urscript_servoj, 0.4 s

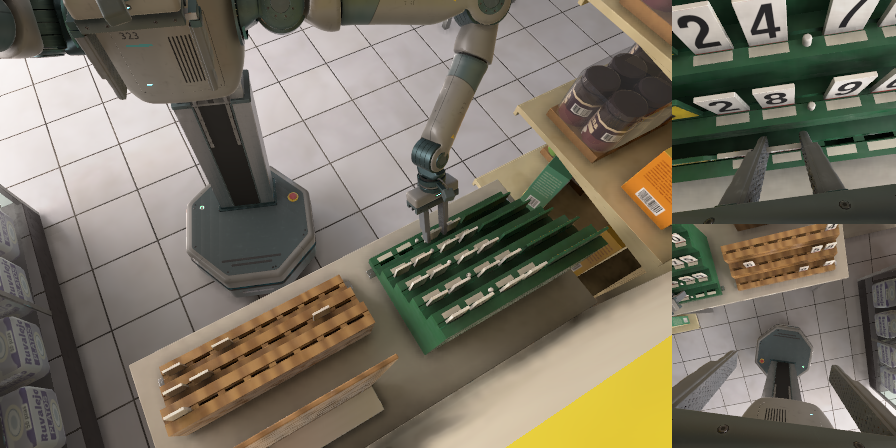R joints 133 10 -80 101 -44 96 -82, 359 53 643, 0 0 -100, 0 -100 0, 128. L joints 42 91 -86 117 34 -41 78, 426 590 70, 41 15 -90, 35 -94 0, 43. Torso joints 829. Base. Camera 867 236 1150, -42 7 -90, 14 99 1
servoj([2.3271, 0.1742, -1.3932, 1.7630, -0.7748, 1.6818, -1.4359]) # right
rq_move(0) # right
servoj([0.7396, 1.5816, -1.5067, 2.0373, 0.5941, -0.7090, 1.3636]) # left
rq_move(170) # left
set_torso([0.829])
set_base([0.000, 0.000, 0.0000])

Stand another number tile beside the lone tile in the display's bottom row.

servoj([0.7358, 1.5748, -1.5092, 2.0298, 0.5860, -0.7063, 1.3700]) # left
rq_move(190) # left
set_base([0.000, 0.000, 0.0002])
